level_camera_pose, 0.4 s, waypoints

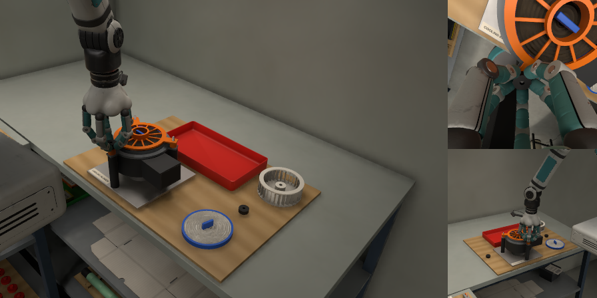R -228 502 793, 0 100 0, 47 0 -88, 20, tips 0 -18 146, 16 -5 145, 10 14 145, -11 15 146, -17 -5 146. Base. Camera 652, 4 53 84, 100 -7 0
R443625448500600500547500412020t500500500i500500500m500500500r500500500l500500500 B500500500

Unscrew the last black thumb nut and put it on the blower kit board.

R443625448500600500593500463005t500513492i482506489m491485490r511483488l518506489
